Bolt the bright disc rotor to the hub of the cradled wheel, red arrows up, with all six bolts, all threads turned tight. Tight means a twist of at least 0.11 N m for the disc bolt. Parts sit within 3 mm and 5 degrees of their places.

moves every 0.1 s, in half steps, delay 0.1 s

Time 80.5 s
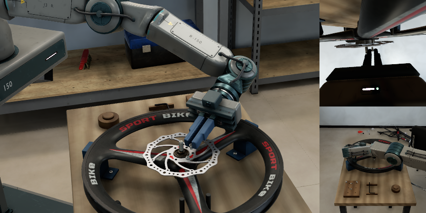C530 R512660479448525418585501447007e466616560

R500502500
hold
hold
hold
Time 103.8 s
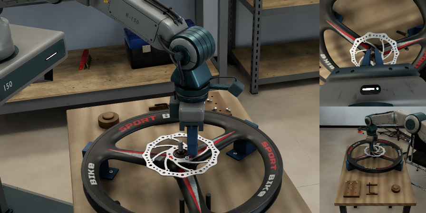C530 R513666481499600499502499400012e445585531

R499500499501402499497
R499498499500478500500
R499498499500562500492
R501500501499604499500
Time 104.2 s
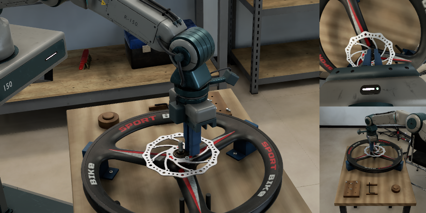C530 R513666480499600499540500408007e443586529

R501500501499612499500e505496506
R501500501499614499500
R501500501500600500497
R501498501500522500500
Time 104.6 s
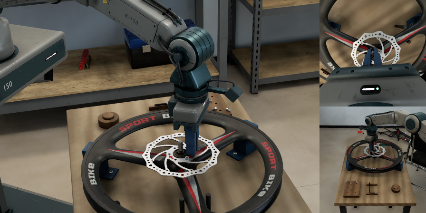C530 R513666480499600499461499408007e445585531

R501498501500438500505
R500500500500394500500
R499500499501386501500
R499500499501386501500
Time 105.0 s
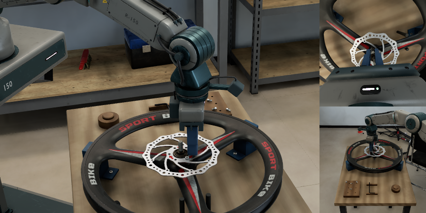C530 R513666481499600499502499400012e444585531

R500500500500394500500
R500500500500432500500
R500500500500474500500
hold
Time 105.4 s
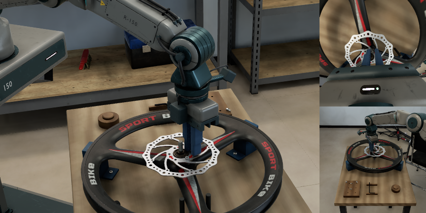C530 R513666481499600499559500419012e443586528

hold
R500498500500546500497
R500500500500592500488
R500500500499612499500
